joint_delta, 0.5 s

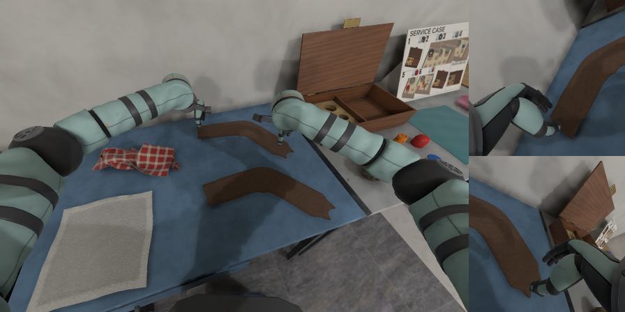R joints 75 39 -54 88 73 -117 122, 633 -146 856, 0 0 -100, 87 -49 0, 41, tips 13 12 105, 18 65 105, 4 67 105. L joints 85 42 -67 66 76 -68 63, 712 150 855, 0 0 -100, -100 8 0, 28, tips 12 -19 104, 17 -59 105, 4 -60 105. Torso joints 175. Base. Head 2 38. Camera 192 3 1285, 64 3 -77, 3 -100 -1

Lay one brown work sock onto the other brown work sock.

R505482497434459564437491t500503500i500495500m500495500 L505450504400496538438501t500500500i500500500m500500500 B500500500 E500500
